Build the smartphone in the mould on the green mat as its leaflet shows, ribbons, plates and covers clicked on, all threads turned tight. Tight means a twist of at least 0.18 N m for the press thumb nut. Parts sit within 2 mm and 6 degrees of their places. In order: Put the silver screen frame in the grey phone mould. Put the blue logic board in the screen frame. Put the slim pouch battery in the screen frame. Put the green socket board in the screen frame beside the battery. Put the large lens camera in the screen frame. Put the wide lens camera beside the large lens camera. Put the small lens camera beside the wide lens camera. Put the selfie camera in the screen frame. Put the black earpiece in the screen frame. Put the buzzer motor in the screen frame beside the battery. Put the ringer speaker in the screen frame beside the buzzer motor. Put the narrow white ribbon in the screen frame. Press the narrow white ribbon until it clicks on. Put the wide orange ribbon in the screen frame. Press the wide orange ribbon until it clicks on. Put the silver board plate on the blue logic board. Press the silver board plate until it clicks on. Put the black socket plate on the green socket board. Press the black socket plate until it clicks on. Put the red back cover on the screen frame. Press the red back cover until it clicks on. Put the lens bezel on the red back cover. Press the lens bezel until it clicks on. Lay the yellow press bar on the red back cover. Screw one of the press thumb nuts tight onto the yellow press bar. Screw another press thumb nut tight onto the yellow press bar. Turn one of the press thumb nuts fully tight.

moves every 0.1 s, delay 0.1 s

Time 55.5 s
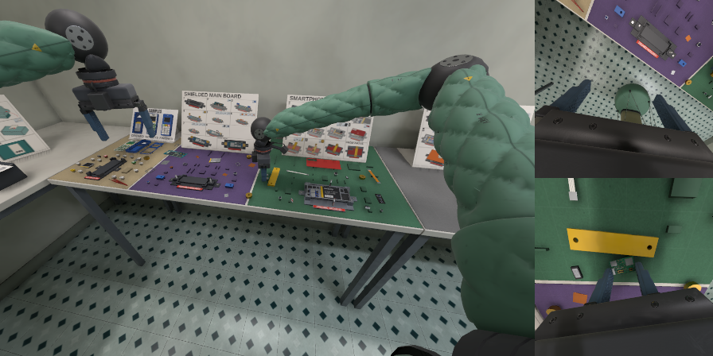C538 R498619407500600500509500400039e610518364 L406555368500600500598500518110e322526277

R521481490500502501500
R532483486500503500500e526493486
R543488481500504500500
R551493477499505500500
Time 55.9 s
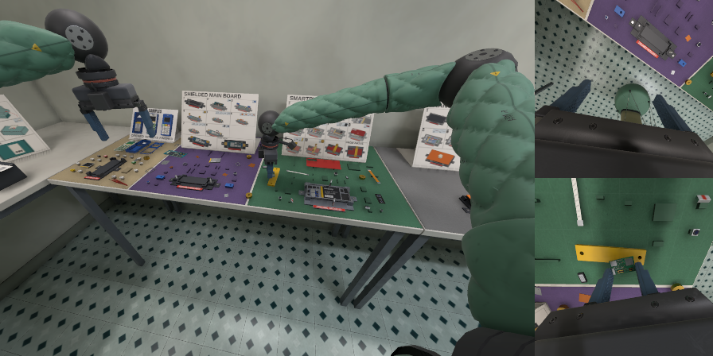C538 R507612403500600500506500400039e619516360 L406555368500600500598500518110e322526277

R556497474499506500500
R556498475500506499500e545506471
R557499474500506499500e548506466
R556499474500505500500e546511464
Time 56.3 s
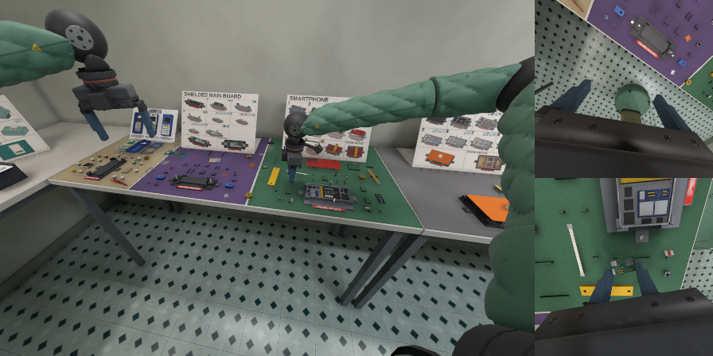C538 R532611392500600500497500400039e646517342 L406554368500600500598500518110e322526277

R558500473499506500500e549515459
R556499474499506500500e544520459
R554500475500505499500e544532458
R550502477500505499500e541535458
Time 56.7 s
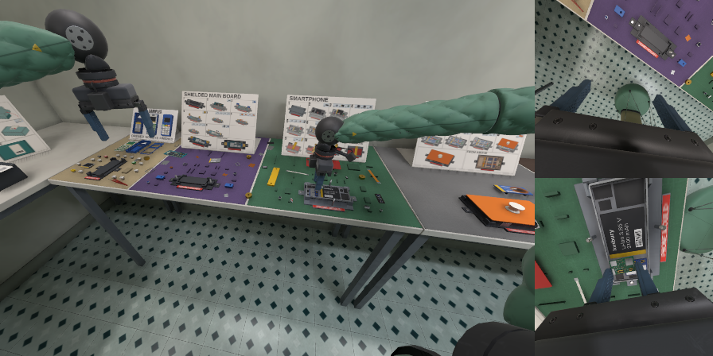C538 R556611381499600500488500401039e668527322 L405554368500600500598500518110e322526278

R539504482499504500500e528525467
R529504487499503499500e520521476
R517504491e511518488
R509504495500501499500
